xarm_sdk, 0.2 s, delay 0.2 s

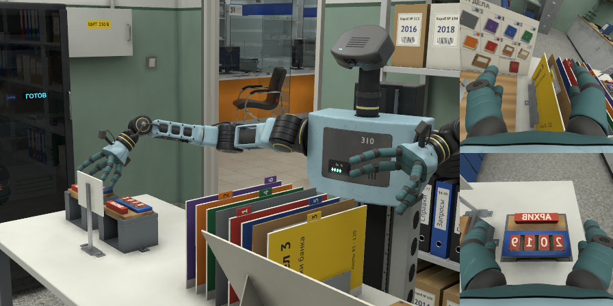R 392 -727 138, 73 -19 -65, -25 -97 -1, 112, tips 19 -78 124, 19 77 125, -19 78 124, -19 -77 124. L 495 211 297, 80 -46 -38, -34 -88 33, 112, tips 19 66 131, 19 -66 131, -19 -66 131, -19 66 131. Base. Camera 1568 619 596, -80 -57 -21, -58 81 1
right.set_servo_cartesian([392.0, -726.7, 137.6, -179.4, -49.1, -15.2])
right.set_gripper_position(850)
right.move_thumb(18.6, -77.5, 124.4)
right.move_index(18.6, 77.3, 124.7)
right.move_middle(-18.6, 78.2, 124.0)
right.move_ring(-18.6, -77.1, 124.4)
left.set_servo_cartesian([494.8, 210.5, 297.2, 138.7, -59.8, 15.8])
left.set_gripper_position(850)
left.move_thumb(18.6, 66.1, 131.0)
left.move_index(18.6, -66.1, 131.0)
left.move_middle(-18.6, -66.1, 131.0)
left.move_ring(-18.6, 66.2, 131.0)
base.move(0.0, 0.0, 0.0)

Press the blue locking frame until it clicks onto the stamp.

right.set_servo_cartesian([392.0, -727.0, 140.3, -179.4, -49.0, -15.1])
right.move_thumb(18.6, -65.7, 130.3)
right.move_index(18.6, 65.4, 130.7)
right.move_middle(-18.6, 66.5, 130.4)
right.move_ring(-18.6, -66.6, 130.5)
left.set_servo_cartesian([494.7, 210.3, 297.3, 138.6, -59.8, 15.8])
